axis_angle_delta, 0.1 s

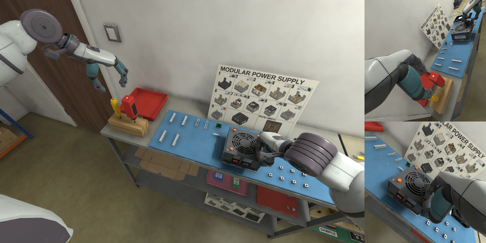R 524 -203 950, 0 0 -100, 100 9 0, 0, tips 24 43 132, 27 69 135, 8 54 89. L 580 420 1145, 0 0 -100, -72 70 0, 58, tips 22 -18 153, 30 -97 154, 6 -97 154. Base. Head 14 48. Camera 140 19 1518, 64 16 -75, 25 -97 0

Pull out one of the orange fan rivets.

right position: -0.1 0.0 0.0; thumb: 0.1 0.3 -0.1; index: 0.1 -0.4 -0.1; middle: 0.0 0.0 -0.2
left position: 0.0 0.0 0.0; gripper: 5.9; thumb: 0.0 0.1 0.0; index: 0.0 0.0 0.0; middle: 0.0 0.0 -0.1
base: 0.0 0.0 0.0
